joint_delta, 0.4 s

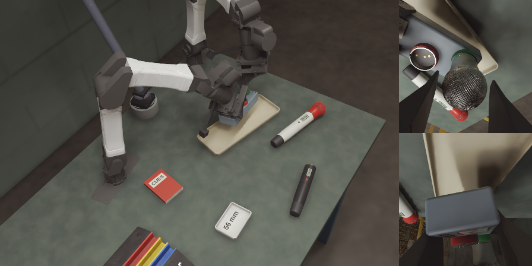R joints 46 9 108 27 75 -35, 339 17 938, 20 59 -78, -98 13 -16, 62. L joints 28 8 90 71 92 41, 333 128 998, 19 -6 -98, -21 97 -11, 64. Camera 704 -859 1960, -32 57 -76, 91 42 -7

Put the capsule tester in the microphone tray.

R500500500500500500490 L465439576485496923500
